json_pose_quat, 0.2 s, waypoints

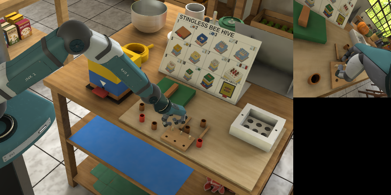R 470 486 50, 0 0 -100, 66 75 0, 8, tips 18 31 106, 18 63 108, 6 43 74. Base. Camera 850 -429 1053, -37 66 -66, 86 52 4
{"arm": {"position": [0.470, 0.486, 0.050], "rotation": [0.000, -0.354, -0.935, 0.001], "gripper": 0.008, "thumb": [0.018, 0.031, 0.106], "index": [0.018, 0.063, 0.108], "middle": [0.006, 0.043, 0.074]}, "base": [0.000, 0.000, 0.000]}

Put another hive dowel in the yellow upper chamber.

{"arm": {"position": [0.470, 0.487, 0.045], "rotation": [0.001, -0.353, -0.935, 0.000], "thumb": [0.018, 0.030, 0.107]}}
